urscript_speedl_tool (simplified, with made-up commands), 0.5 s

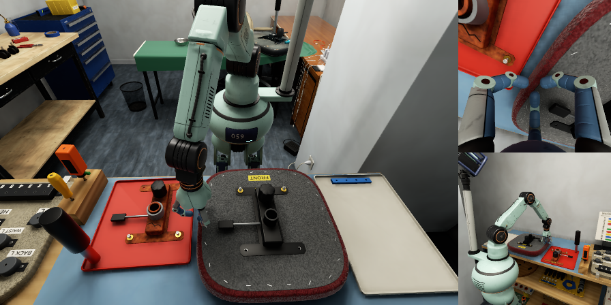R -90 590 354, 0 100 -1, 100 0 8, 22, tips 0 -19 133, 16 9 132, -16 10 133. Base. Camera 679, 1 68 73, 100 -1 0

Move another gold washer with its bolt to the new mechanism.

speedl(in_tool([-0.032, -0.116, 0.092, 0.00, 0.00, -0.10]), a=5)
rq_move(216)
set_thumb([0.000, 0.000, 0.000])
set_index([0.000, 0.000, 0.000])
set_middle([0.000, 0.000, 0.000])
set_base([0.000, 0.000, 0.000])
